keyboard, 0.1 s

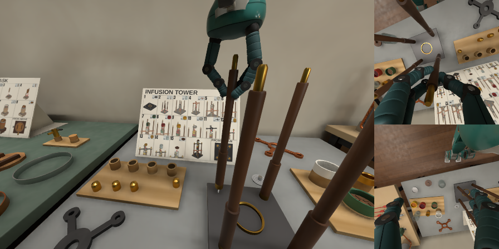R 329 -90 -37, 0 100 0, -96 1 27, 126, tips 0 -75 146, 12 74 147, -12 74 147. L 82 31 250, 5 100 -6, -88 8 48, 0, tips 0 10 144, 12 -14 147, -12 0 141. Base. Head 15 23. Camera 1074, 0 39 92, 100 0 0

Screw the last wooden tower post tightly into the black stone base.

L> f1 k1
